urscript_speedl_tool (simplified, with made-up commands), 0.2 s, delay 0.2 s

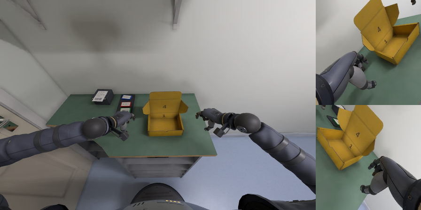R 241 492 324, -8 98 16, -45 -18 88, 40, tips 15 9 124, 15 84 125, 7 43 74, -10 40 66, -21 39 60. L -150 492 308, 7 98 16, -39 18 -91, 41, tips 15 -9 124, 15 -86 126, 6 -43 74, -9 -41 66, -21 -39 59. Base. Head -2 47. Camera 1463, 0 73 68, 100 0 0

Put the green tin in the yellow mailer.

right: speedl(in_tool([0.006, -0.005, -0.005, 0.00, 0.00, 0.00]), a=5)
right: rq_move(150)
right: set_thumb([0.000, 0.000, 0.000])
right: set_index([0.000, 0.000, 0.000])
right: set_middle([0.000, 0.000, 0.000])
right: set_ring([0.000, 0.000, 0.000])
right: set_little([0.000, 0.000, 0.000])
left: speedl(in_tool([0.000, 0.000, 0.000, 0.00, 0.00, 0.00]), a=5)
left: rq_move(162)
left: set_thumb([0.003, 0.009, 0.000])
left: set_index([0.003, 0.001, 0.000])
left: set_middle([0.000, 0.000, -0.001])
left: set_ring([0.000, 0.000, 0.009])
left: set_little([-0.001, 0.000, 0.006])
set_base([0.000, 0.000, 0.00])
set_head([0.00, 0.00])
